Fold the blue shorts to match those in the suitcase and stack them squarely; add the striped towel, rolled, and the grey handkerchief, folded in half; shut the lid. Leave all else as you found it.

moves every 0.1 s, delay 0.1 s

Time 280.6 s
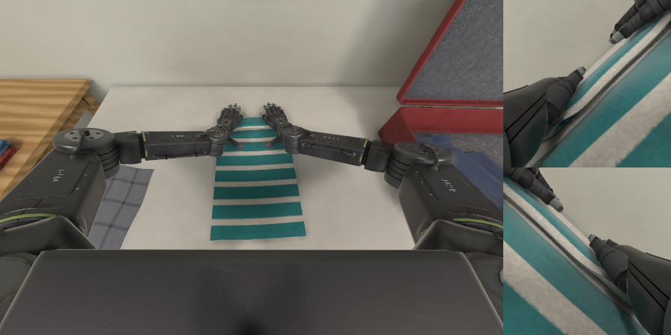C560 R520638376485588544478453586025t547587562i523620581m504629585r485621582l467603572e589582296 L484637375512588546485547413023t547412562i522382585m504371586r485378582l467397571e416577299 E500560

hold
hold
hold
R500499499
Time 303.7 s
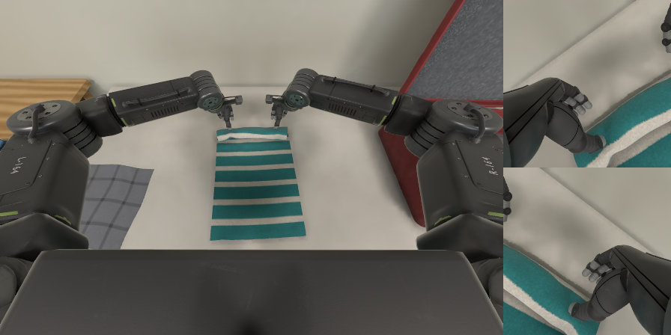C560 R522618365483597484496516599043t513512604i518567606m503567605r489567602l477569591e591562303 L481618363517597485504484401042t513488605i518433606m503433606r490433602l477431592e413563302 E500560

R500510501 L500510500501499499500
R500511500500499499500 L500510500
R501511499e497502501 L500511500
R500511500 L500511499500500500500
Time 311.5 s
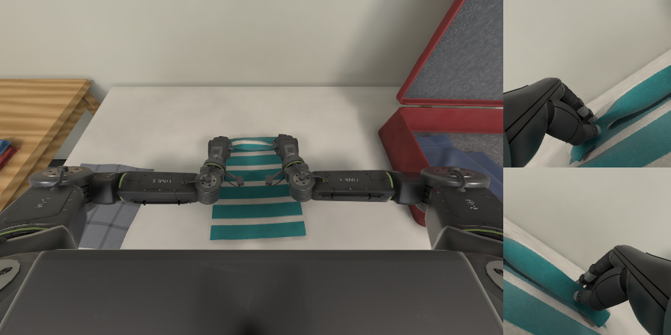C560 R522622343480573565498433574002t514528605i520542606m503543606r489539602l477541592e603585283 L482622341515574566503566425001t513473605i516459605m503461606r489461602l477460592e403587284 E500560

R500485496489500499500t499483500i499522501m500522500r500522500l500522500 L499485495489500500500t500515500i502477500m500476500r500478500l500479500
R500483496485500499500t499483500i499521499m500515499r501514499l501514499 L500484496486500500500t500516501i501481499r501487499l502484498
R500484496483500499500t500491499i498512498r501508499l501507499 L500483497483500500500t500508500m500490499r501491499l502491499
R500486499481500500500t500497500l502505499 L500486500481500500500l501495499
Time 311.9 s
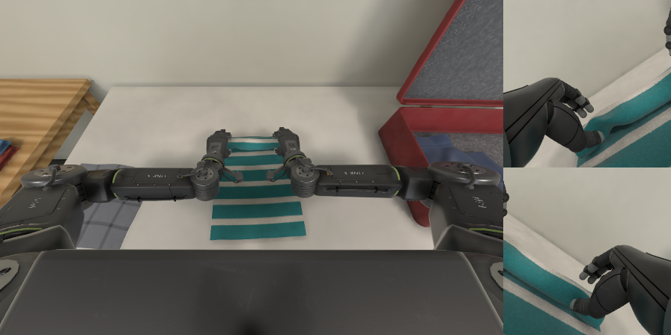C560 R522618342481580557497442581037t512514605i519562607m503565606r489562603l475564593e604581284 L482619340515580558503559419036t513485605i518437606m503437606r489438603l476436593e401585284 E500560

R500488503481500500500 L500488504481500499500m500498500
R499491507480500499500 L500490507480500499500
R499492511480500499500t500501500e496478515 L500491510480500499500
R499493513480500499500e496478515 L500493512480500499500
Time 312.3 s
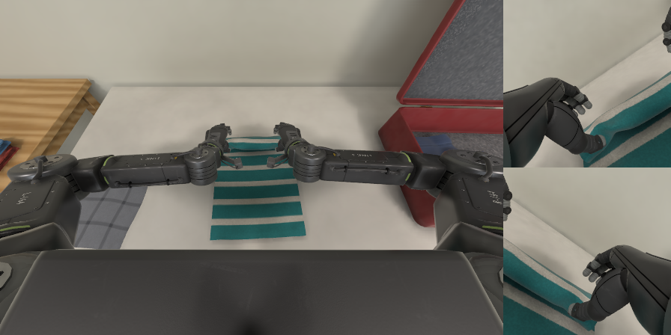C560 R522615342482590539497460592043t512511605i517567605m503567605r490567603l477569592e605576287 L482615340516590540504540409042t513488604i518433606m503433605r489433602l476432592e401580287 E500560

R500494513481500500500e494479514 L501495513481500499500
R500496513481500500500 L501496513481500499500
R500497513481500500500 L500497513481500500500e507483514
R500498513480500499500 L500499513480500500500e508479516
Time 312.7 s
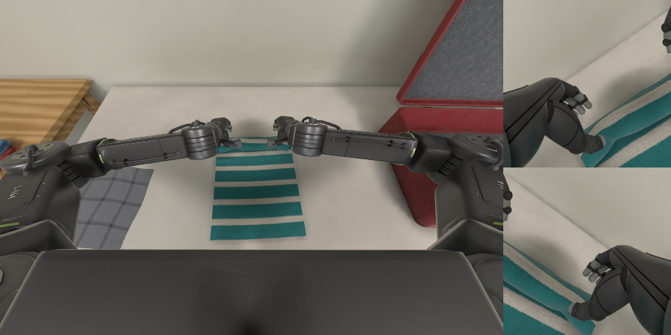C560 R522614345482597518497481598043t512512605i517567605m503567605r490567603l477569592e603570292 L482614344517597520504519402043t513488604i518433606m503433605r489432602l476431592e402576290 E500560

R500499513480500499500 L500499513481500499500e508476516
R499500512482500500500 L500500512482500499500e508476515
R499501510484500500500 L500500511484500499500e508479513
R500501508487500500500 L500500509487500499500e508486510
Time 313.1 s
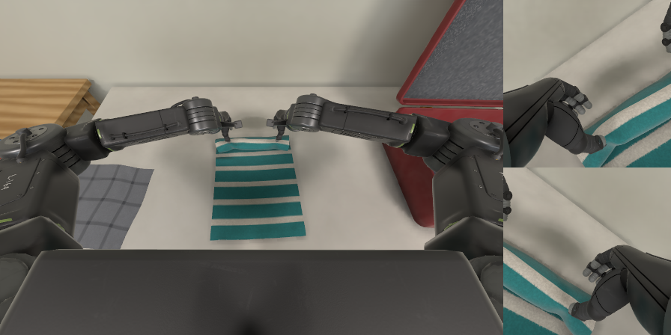C560 R522614349483599497497503600043t512512605i517567605m503567605r490567603l477569592e600565296 L482615347517599499504498400043t513488604i518433606m503433605r489432602l476431592e404569295 E500560

R500501506491500500500 L500500507490500499500e507489508
R500500504495500500500 Le504492505
hold
R500499500499500500500
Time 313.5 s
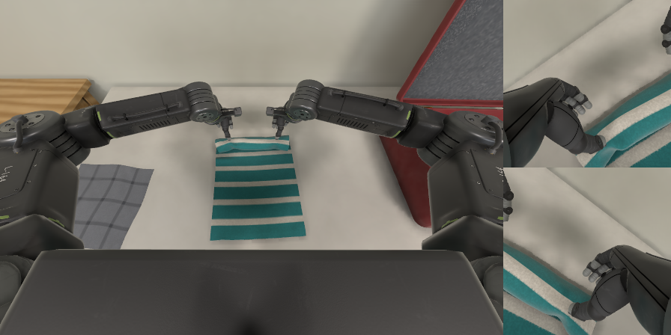C560 R522615351483597485497515599043t512512605i517567605m503567605r490567603l477569592e597564298 L482615350518597486504485401043t513488604i518433606m503433605r489432602l476431592e406564298 E500560

hold
hold
hold
hold
R500500500 L500500500 B499500500
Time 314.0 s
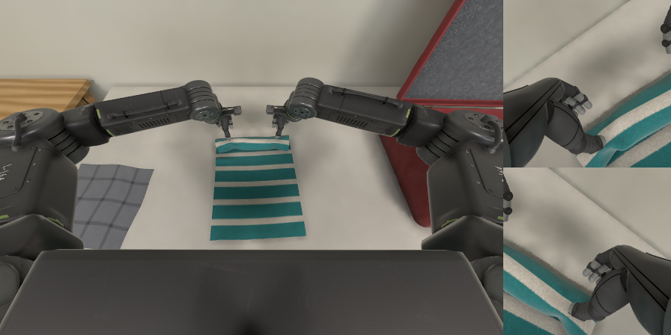C560 R522615351483597484497516599043t512512605i517567605m503567605r490567603l477569592e597564298 L482615350518597486504485401043t513488604i518433606m503433605r489432602l476431592e406564298 E500560

R500500502 L500500503 B497500500
R500499505 L500500505 B495500500
R500499507 L500499507 B492500500
R500499510 L500499510 B490500500
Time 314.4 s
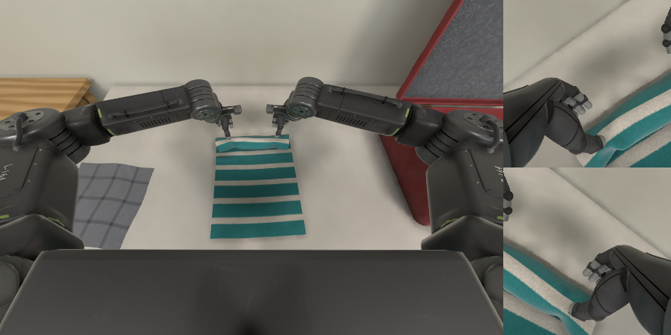C560 R522615352483597484497516599043t512512605i517567605m503567605r490567603l477569592e597564299 L482615351518597485504485401043t513488604i518433606m503433605r489432602l476431592e407564299 E500560

R500499512 L500499512 B489500500
R500499515 L500499515 B488500500
R500499517 L499500517 B486500500
R500499518 L499499518 B485500500
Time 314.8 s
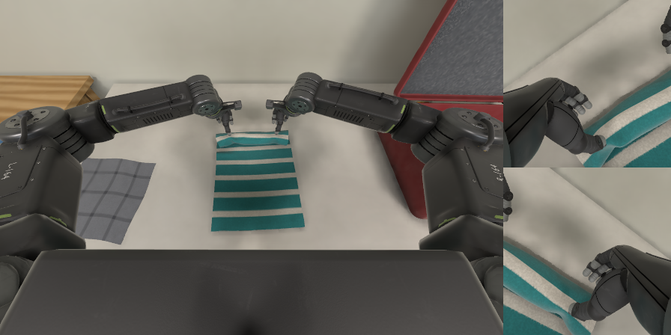C560 R522615357483597484497516599043t512512605i517567605m503567605r490567603l477569592e595564300 L482615355518597485504484401043t513488604i518433606m503433605r489432602l476431592e408564300 E500560

R500499519 L500499518 B485500500
R500499520 L500499519 B485500500
R500500520 L500499520 B485500500
R500500519 L500499520 B485500500
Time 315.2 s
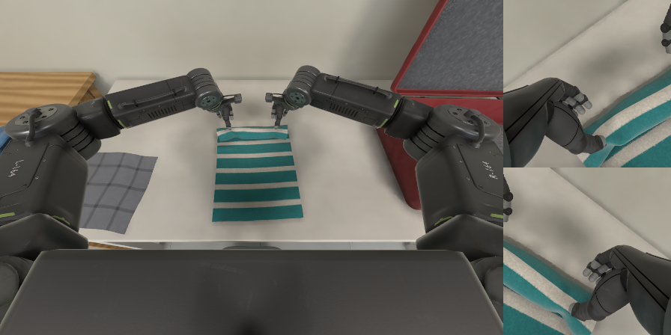C560 R522615363483597484497516599043t512512605i517567605m503567605r490567603l477569592e592564302 L481615362518597485504484401043t513488604i518433606m503433605r489432602l476431592e411564302 E500560

R500499518 L500499519 B485500500
R500499517 L500499518 B486500500
R500499516 L500499516 B488500500
R500500515 L500500514 B490500500
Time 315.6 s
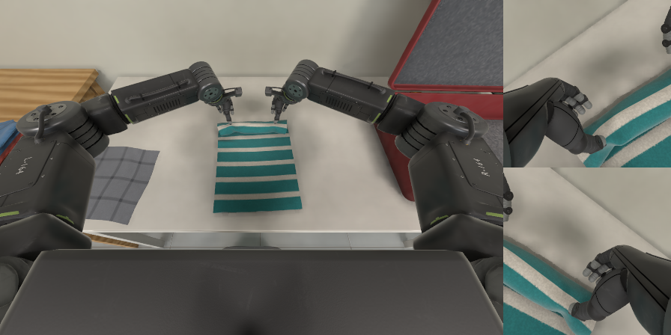C560 R522615370483597484497516599043t512512605i517567605m503567605r490567603l477569592e588564304 L482615368518597485504484401043t513488604i518433606m503433605r489432602l476431592e415564304 E500560

R500500513 L500500512 B491500500
R500499510 L500499509 B493500500
R500498506 L500499506 B495500500
R500499504 L500499504
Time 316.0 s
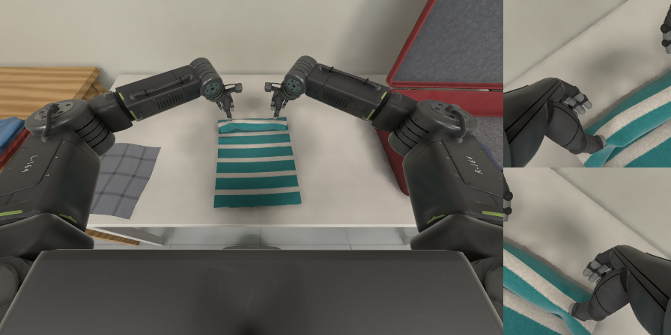C560 R522615374483597484497516599043t512512605i517567605m503567605r490567603l477569592e585564305 L481615372518597485504484401043t513488604i518433606m503433605r489432602l476431592e417564305 E500560

hold
hold
hold
hold
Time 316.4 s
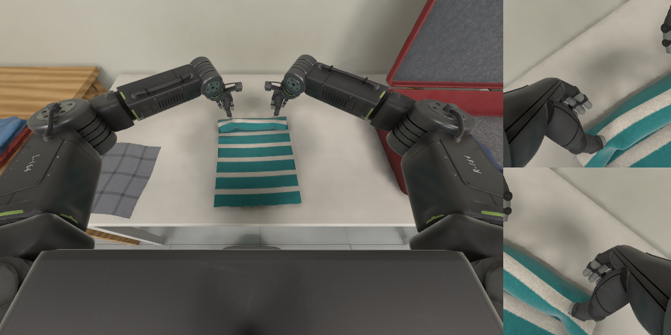C560 R522615375483597484497516599043t512512605i517567605m503567605r490567603l477569592e584564305 L481615373518597485504484401043t513488604i518433606m503433605r489432602l476431592e418564304 E500560

hold
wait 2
R502501500 L498501499
R503503502 L496503500499500500500
R505505503499499500500 L494505500499499500500
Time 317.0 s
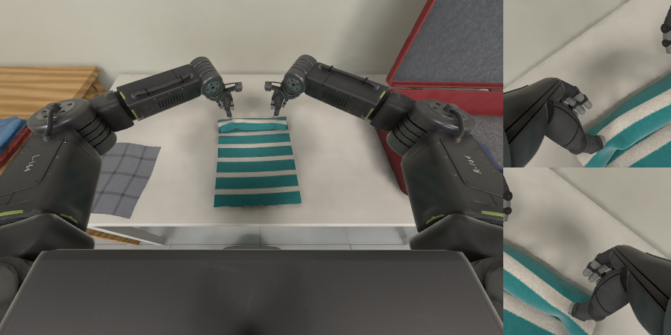C560 R522615375483597484497516599043t512512605i517567605m503567605r490567603l477569592e585564305 L481615373518597486504485401043t513488604i518433606m503433605r489432602l476431592e418564304 E500560

R506507505498499500500 L493508501498499500500
R507509505498499500500 L493509501
R506510504498499500500 L493510501498499500500
R505511502 L495511500
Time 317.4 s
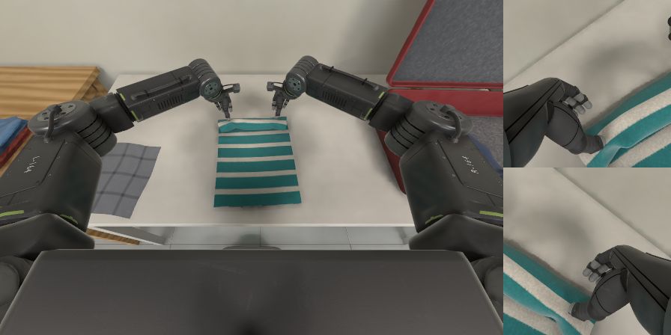C560 R524617376483597482496517598043t512512605i517567605m503567605r490567603l477569592e584565305 L479617374519597484504483402043t513488604i518433606m503433605r489432602l476431592e418565304 E500560

R503511501499499500500 L497511499498499500500
R502512501 L498511499
R501512500 L499512499
R500512499 L499512499
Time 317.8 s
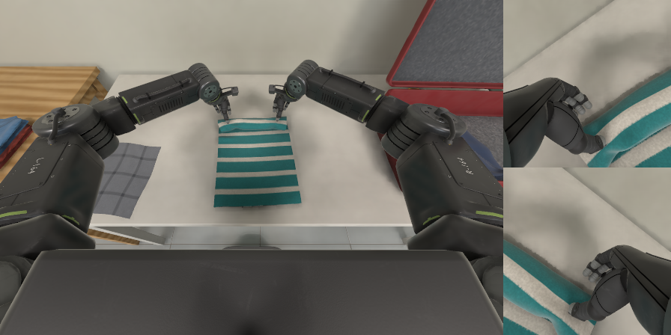C560 R525621377483597481495519598043t512512605i517567605m503567605r490567603l477569592e583567305 L478621374519597482505481402043t513488604i518433606m503433605r489432602l476431592e418566304 E500560

R500510499 L500511499
R500508499 L500508499
R500506499 L500506499t499500500
hold
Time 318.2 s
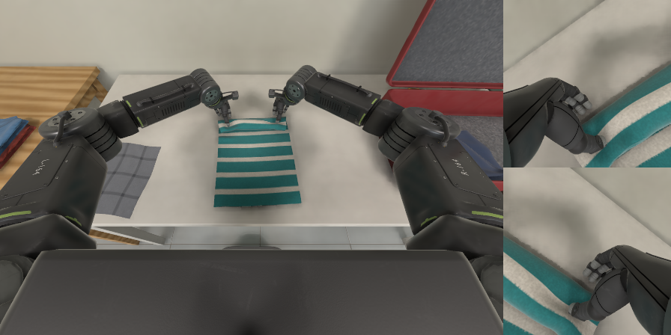C560 R525625377484597480495519598043t512512605i517567605m503567605r490567603l477569592e582568305 L478625374519597482505480402043t513488604i518433606m503433605r489432602l476431592e419568304 E500560

hold
Lt499499500
hold
Rt501500500
Lt498499500
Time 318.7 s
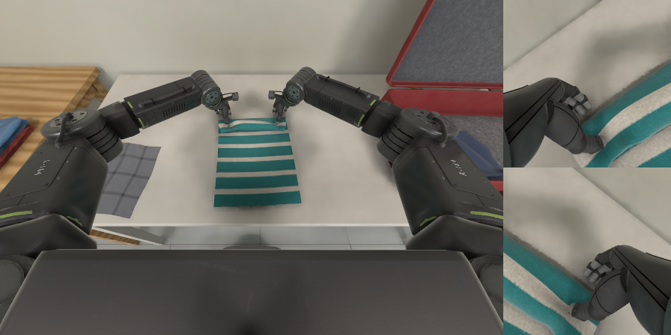C560 R525626377484597480495519598043t512512605i517567605m503567605r490567603l477569592e582569305 L478625374519597482506480402043t513488604i518433606m503433605r489432602l476431592e419569304 E500560

Rt501503500i500498500m500497500r500497500l500499500 Lt499497500i500503500m500503500r500503500l500503500
R499500498499500500500t500505500i500495500m500495500r500495500l500497500 L499501499500500501500t499495500i500505500m500505500r500505500l500505500
R499501498498500500500m500495500r500494500 L499501499499500501500i500505500m500505500r500505500l500505500
R499501497497500500500t500505500i500495500m500495500r500494500l500497500 L499501499498500501500t499495500i500506500m500505500r500505500l500505500
R500501497496500500500t500505500i500496500m500495500r500494500l500497500 L500501498497500500500i500506500m500505500r500505500l501505500
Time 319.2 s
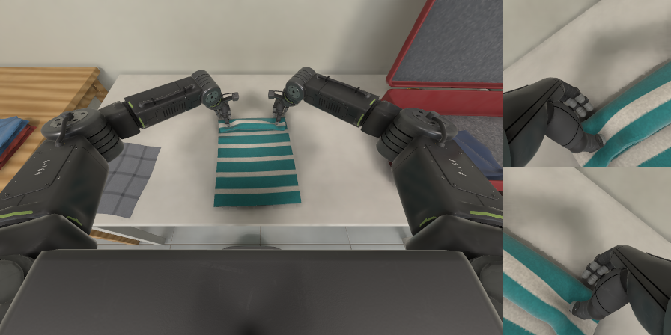C560 R525626377483596479495520598035t512515605i517563605m503562605r490561603l477566592e582569305 L478626374518597481506480402036t514487605i518438606m503438605r489437602l476437592e419569304 E500560

R500500497496500499500i500496500m500495500r500494500l500497500 L500501498496500500500t499495500i500506500m500505500r500505500l501505500
R500500497495500499500t501505500i501496500m500494500r500494500l500497500 L500501498495500500500t499495500i500506500m500505500r500505500l500505500
R500500497494500499500t501505500i501496500m500494500r500494500l500496500 L500500498494500500500t499495500i500506500m500505500r500506500l500505500
R500500497493500500500t501506500i500496501m500494500r500494499 L501500498493500499500t499494500i500506500m500505500r500506500l500505500
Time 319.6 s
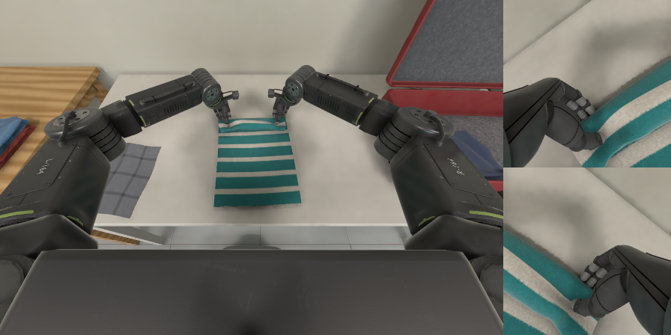C560 R525626376484595474495525597026t512518605i518558605m503555606r490554603l477562592e580569306 L478626373518595476506475403026t514484605i518446606m503444605r489444602l477443592e420568305 E500560

R500501498492500500500t500506499i500496500m500494499r500494499l500496500 L500501498492500499500t499493500i500507500m500505500r500506500l500505500
R500501498490500500500t500507500i500494500m500494500r500494500l500495500 L500501498490500500500t499492500i500507500m500505500r500506500l500505500
R501501498488500499500i500493500m500494500l500495500 L500501498488500500500t499496499i500508499m500506499r500506500l500505500
R500501497486500499500t500501500i500494500m500494500r500495500l500494500 L500501498486500500500i500509498m500506499r500507499l500505500
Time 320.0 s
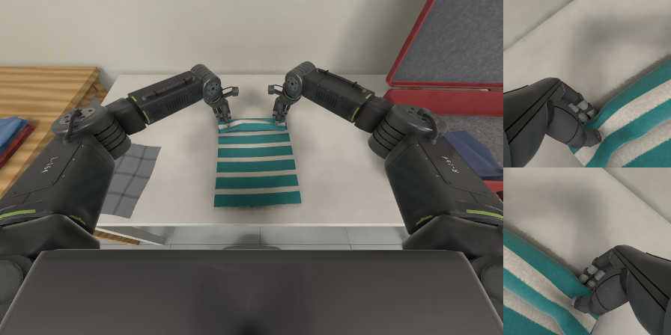C560 R525626376484592465495535594018t513521605i518553606m503549606r490547602l477557592e577568307 L478626373519593467506466406019t514482606i518452607m503449606r489451603l477450592e423568306 E500560

R501500497488500499500i500493499m500493499r500494500l500494500 L500500498488500499500i500508498m500506500r500507499l500505500
R500500496491500499500t499500499i500493499m500493499r500494500l500494500 L501499498492501499500i499506498m500505500r500506499l500506500
Ri500494500m500493499r500495500l500494500 Li499505499m500506500r500506500l500506500
Ri500495499l500494500 L501499498498500500500m501506500l501505500
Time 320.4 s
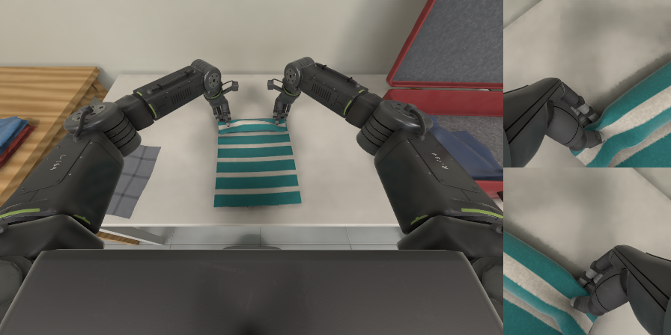C560 R525626374485587454495546589012t513520605i518545606m503542606r490540603l477549592e571567309 L478626372520588456505455411013t514483605i518459605m503456606r489458602l476456592e428568307 E500560

Ri500494498l500494499 Lt499492499i500499500m501501499
R500499499t500509499i499497499l501494499 Lt500485498i499503499m501503498
Rt500517496i499495498m501497498 Lt500478495i499507497m500504497
Rt501523494i498491497m501494497 Lt501476493i499510496m500506497
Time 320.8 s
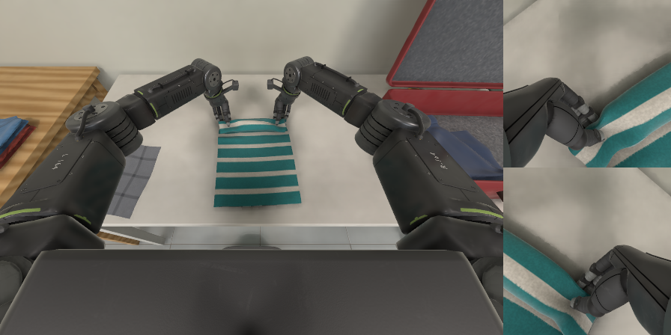C560 R525626374486587453495547588009t513520605i518542605m503540606r490538603l477542591e570567309 L478626372520587455505453412010t514481605i517458605m504457606r489461603l477460592e429568307 E500560

Rt501523493i499490496 Lt501477493i499510496m500507497
Ri499490496
Rt501523493i499489496 Lt501478493i499511495
Rm501493496 Lt501477493i499511495m501508496
Rt501524492i499489495
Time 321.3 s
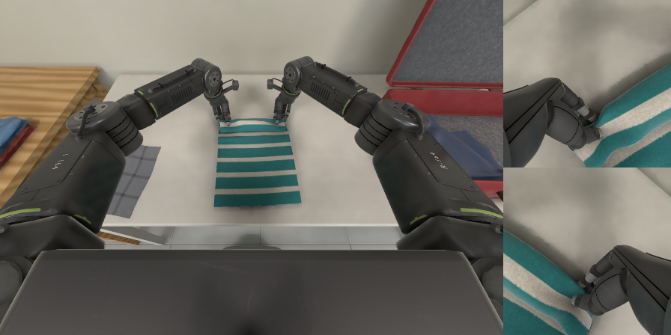C560 R525626374486587453495547588006t513522605i517541605m503540606r490538603l477540591e570567309 L478626372520587455505453412007t514478605i518459605m502458606r489460603l477460592e429568308 E500560

Lt501476493m502508497
hold
hold
Lt500475492m501508496
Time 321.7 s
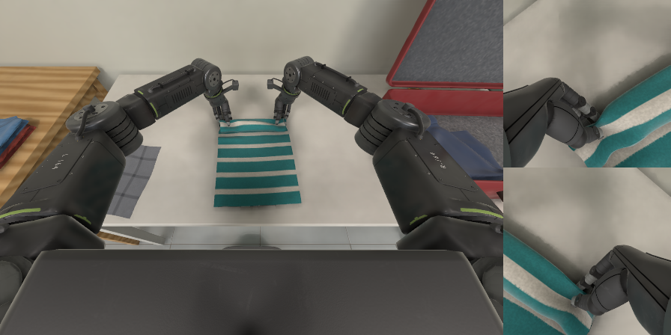C560 R525626374486587453495547588006t513521605i518539604m506540606r489539603l477540591e570567309 L478626372520587455505453412006t514478605i522460605m503459606r489460603l477460592e429568308 E500560

R500498499502500501500 L500499499502500500500
R500494498505500501500 L500495499504501500500
R501490498508500501500 L500491498508501500500
R501486497512501501500e525494494 L500487498512501500500e482493496
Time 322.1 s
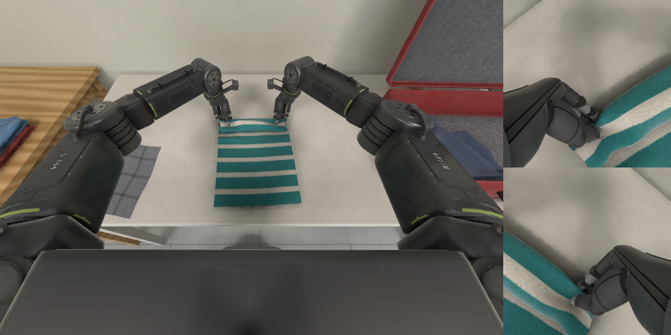C560 R525625374485588455495545589006t513521605i518539604m506540606r489539603l477540591e572567309 L478625372519588457505455411006t514478605i522460605m503459607r489460603l477460592e428567307 E500560

R501485496515501501500 L500485496515501501500
R501485494518500501500r500499499 L500485494517501501500
R500487491519500501500 L500487492518501501500
R500488489519500501500 L500488490519500500500
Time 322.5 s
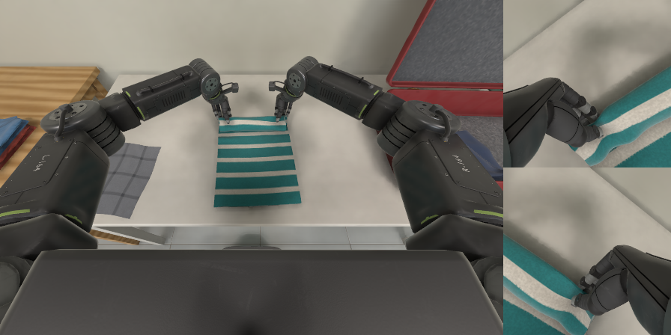C560 R525621374484594471496529596006t514522605i518539604m506541606r489539603l477540591e581566306 L478621372518594472505471404005t514477605i522460605m503459607r489461603l477460592e421565305 E500560

R500490488519500501500 L500490488519500500500i494511495
R500491487519500502500 L501491487520500500500
R500493485519500502500 L501492486520500500500
R500494484519500501500 L501493484520501500500
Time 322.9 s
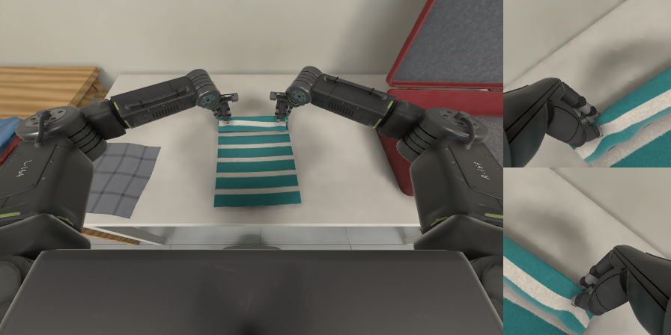C560 R525618371483598492496508600006t514522605i518539604m506541607r489539603l477540591e590566302 L478618369517598493505492400005t514477605i523459605m503458607r489461603l477460592e413566302 E500560

R500494483520499501500 L501494483519501500500
R500495482520499501500 L500495481519500500500
R499496480520499502500 L500497481519500500500
R499498480519500502500e515513484 L500498480519500500500e488511487
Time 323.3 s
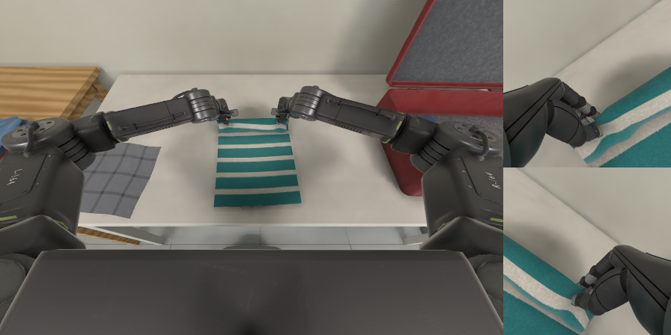C560 R525616367482598513495486599005t514523605i518539605m506541607r489539603l477540591e597569297 L478616365516598514505514401005t514476605i523459605m503458607r489461603l477460592e407568297 E500560

R500500480519500501500 L500500480519500501500
R500502480519500501500t501523493 L500502479520500501500
R500504479519500501500 L500504479520500501500
R500506479520500501500 L501506479520500500500
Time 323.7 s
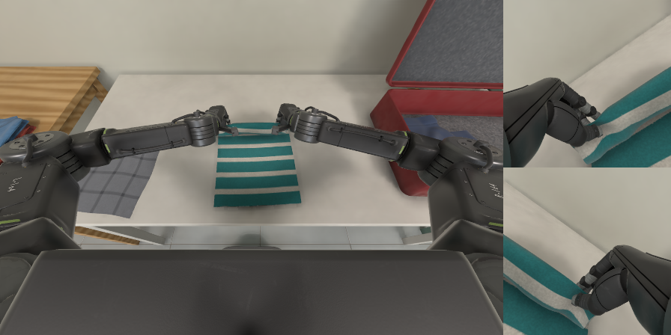C560 R525616362481592533495465594005t514523605i518540605m506541607r489539603l477540591e602573291 L478616359515593535504535406005t514476605i523459605m503458607r489461603l477460592e403572293 E500560

R500507479519500501500 L501507480519500500500
R500509480519500501500 L500509481519500501500
R500510482518500501500 L500510482518501501500
R499511484516500501500 L500510484516501501500e500517489
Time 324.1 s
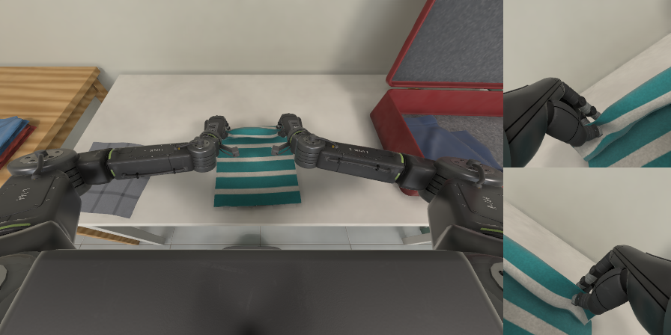C560 R525618356480583552496447584005t514523605i518540605m506541607r489539603l477540591e604581285 L478618354515583553504553416005t514476605i523459605m503458607r489461603l477460592e401579288 E500560

R499510487514500501500 L500510487513500500500e501513492
R499509490511500501500 L500509490511500500500
R500506494508500500500 L500506494
R500504496
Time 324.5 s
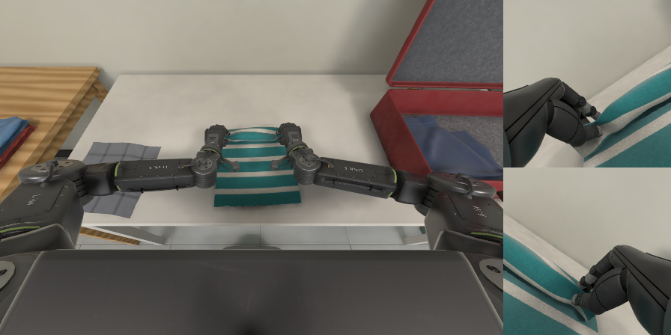C560 R525621353479574563497435576005t514524605i518540605m506541607r489539603l477540591e604587280 L478621351514575565503565424004t514476605i523459605m503458607r489461603l477460592e402584285 E500560

L500501498502500500500
hold
hold
hold
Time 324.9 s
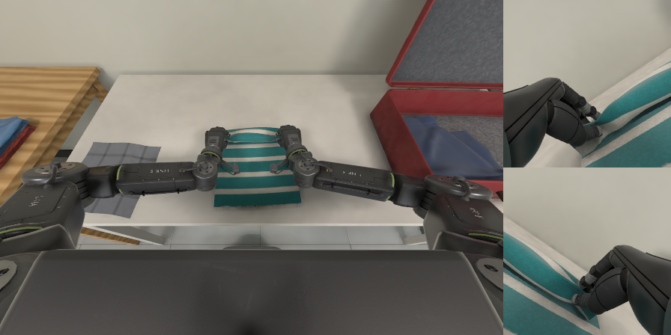C560 R525622352479573565496433574005t514524605i518540605m506541607r489539603l477540591e604588279 L478622350514573567503567426005t514476605i523459605m503458607r489461603l477460592e402585284 E500560

hold
R499496499498500500500t501521493i498492496r500500499l499501501 L502497498499500500500t500479493i494510495m501508495r501500500l499499500
R497493498496501500500t500510497i500504501m498503499r499510501l497509502e500494507 L504494497497500500500t499491497i495499499m500496498r499490501l497490502
R497489497493501500500t499494500i501520502m497520500r498523501l497520502 L505489496493500500500t499507500i496484501m500481499r498475502l497479502
R497486496489501500500t499486500i501525501m498523500r500523500l500525500 L504486496490500500500t499515500i499476500m500477498r499475500l500475500
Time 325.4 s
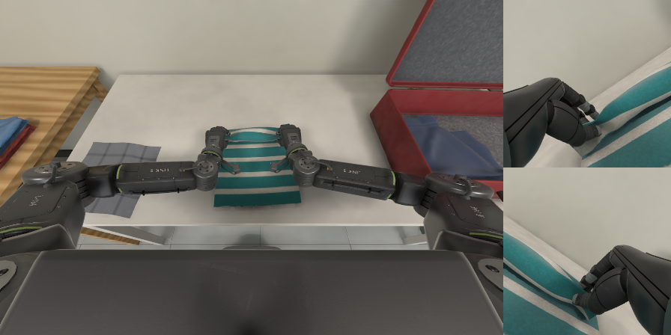C560 R525621352480574563497435576007t513525605i517544606m505545607r488545603l475546593e604587280 L479621350514575565503565424008t513475604i520454606m502453607r489455604l475454593e402585285 E500560

R498483496486500499500t499483500i500522499m499518499r501519499 L502484496486500500500t500517500i498477499m502482498r501485499
R498483497483500499500t500490499m500512498r502510498l502510499 L501484496483500499500t500510500i499487499m502489499r502493498
R499486500481499499500t500497500m500506499r501505499l502506499 L501485499481500499500i499496499m501496500r501495498l502494499
R499488503480500499500 L500488503481500499500l501496499e499477512
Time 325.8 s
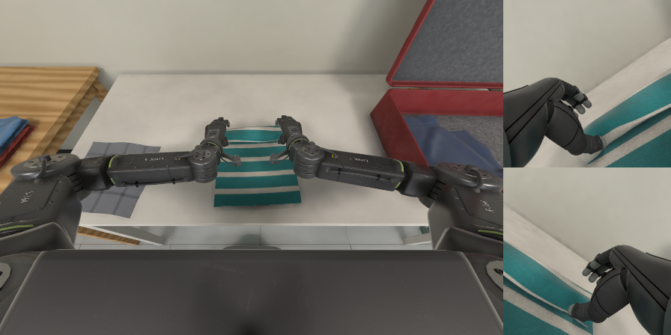C560 R524616351480584551497447585046t512510604i518568606m503567605r489568602l476569593e605583283 L480616349515584553504553415047t513490605i518431605m504432605r489433603l476433593e401581287 E500560

R500490508480500499500 L500490508480500499500r500498500l501497499e501477513
R499491511480500499500 L500491512480500500500
R499493513480499499500 L500492514480500499500
R500494515480499499500 L500494515480500499500
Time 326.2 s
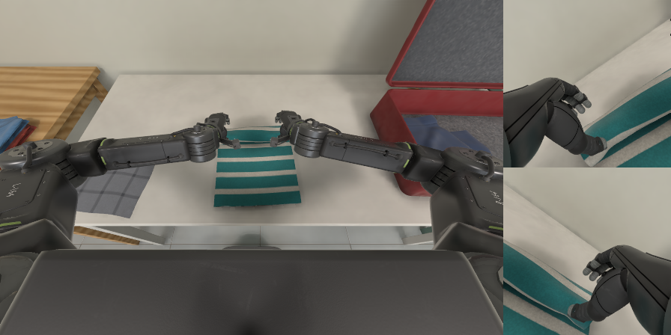C560 R524614353481593532496467594047t512510605i518569605m503569605r489569602l477571592e604577288 L480614351515593533505533406047t513491605i518431605m503431605r489430602l477429592e401575290 E500560

R500495515480500500500e490480518 L500495515480500499500
R500497515480500500500e488481518 L500497515480500499500
R500498514480500500500 L500498515480500499500
R500499514481500499500 L500499514481500499500
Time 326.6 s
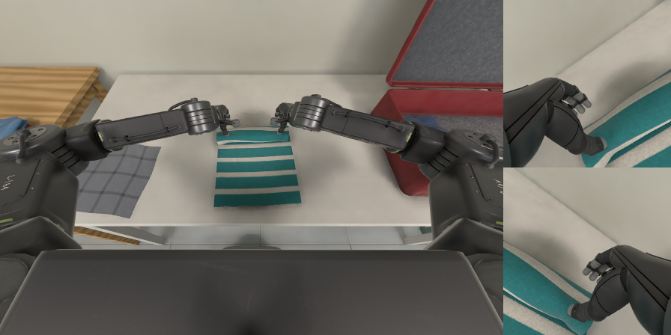C560 R524613357482598510496489599047t512510605i518569605m503569605r489569602l477571592e601570293 L480613355516598512505511401047t513491605i518431605m503431605r489431602l477429592e404570294 E500560

R500500513482500499500 L500499513482500499500
R499500512484500499500 L501500512484501499500
R499500510487500500500 L500500510487500499500
R499500507490500500500 L500501507491500499500
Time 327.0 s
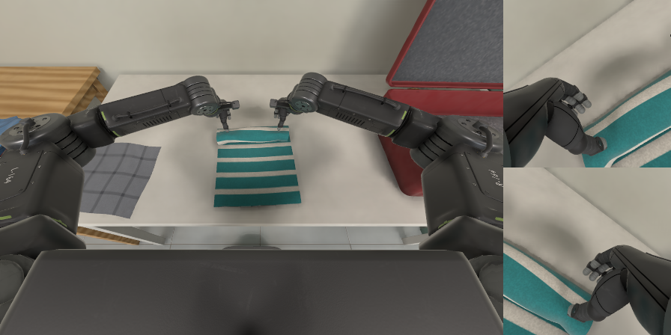C560 R524614361483598490496509600047t512510605i518569605m503569605r489569602l477571592e596567298 L480614359517598492504491400047t513491605i518431605m503431605r489431602l477429592e408567298 E500560

L500500504495500500500
hold
R500499500 L500499500499500500500
hold
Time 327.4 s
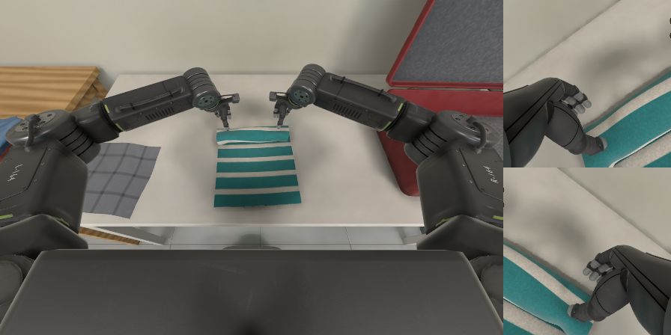C560 R524614362483597484496516599047t512510605i518569605m503569605r489569602l477571592e593566300 L480614360518597486504485401047t513491605i518431605m503431605r489431602l477429592e410566300 E500560

hold
hold
R500502501i500499500 L501502500t500499500
R500504502499500500500 L501504501499500500500
R500508504 L502507502
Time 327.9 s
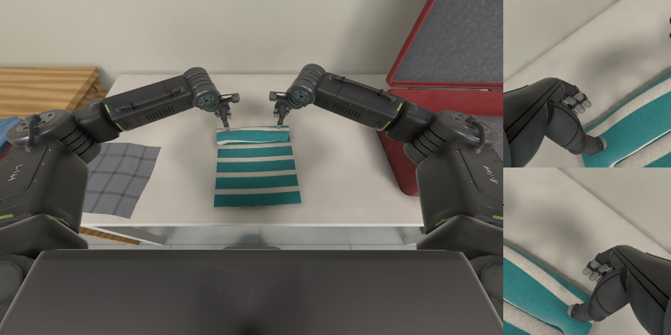C560 R524614363483597484496516599047t512510605i518569605m503569605r489569602l477571592e593566300 L480614361518597485504484401047t513491605i518431605m503431605r489431602l477429592e410566300 E500560

R500510505498499499500 L501509503498500500500
R500511505498499499500 L502511503498499500500
R499512504498499499500 L501512502498499500500
R499512503498499500500 L501512501498499500500e506502503
